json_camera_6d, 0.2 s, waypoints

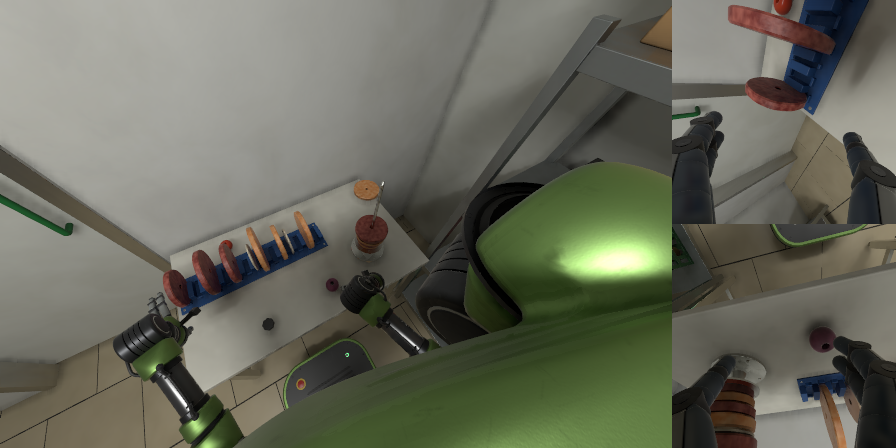R 88 221 817, -16 26 95, -92 30 -24, 107, tips 0 -63 146, 12 61 147, -12 61 147. L -508 284 701, -54 -9 83, 45 81 38, 126, tips 0 75 145, 12 -74 147, -12 -74 147. Base. Head -29 56. Camera 922, 0 -56 -83
{"right": {"position": [0.088, 0.221, 0.817], "rotation": [0.349, 0.916, -0.196, -0.924, 0.301, -0.237], "gripper": 0.107, "thumb": [0.000, -0.063, 0.146], "index": [0.012, 0.061, 0.147], "middle": [-0.012, 0.061, 0.147]}, "left": {"position": [-0.508, 0.284, 0.701], "rotation": [0.711, -0.578, 0.401, 0.447, 0.811, 0.377], "gripper": 0.126, "thumb": [0.000, 0.075, 0.145], "index": [0.012, -0.074, 0.147], "middle": [-0.012, -0.074, 0.147]}, "base": [0.000, 0.000, 0.000], "head": [-0.499, 0.971]}

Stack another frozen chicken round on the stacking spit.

{"right": {"position": [0.089, 0.222, 0.817], "rotation": [0.349, 0.917, -0.196, -0.924, 0.301, -0.237], "gripper": 0.107, "thumb": [0.000, -0.063, 0.146], "index": [0.012, 0.061, 0.147], "middle": [-0.012, 0.061, 0.147]}, "left": {"position": [-0.507, 0.284, 0.701], "rotation": [0.711, -0.578, 0.401, 0.447, 0.811, 0.377], "gripper": 0.126, "thumb": [0.000, 0.075, 0.145], "index": [0.012, -0.074, 0.147], "middle": [-0.012, -0.074, 0.147]}, "base": [0.001, -0.060, -0.001], "head": [-0.498, 0.971]}
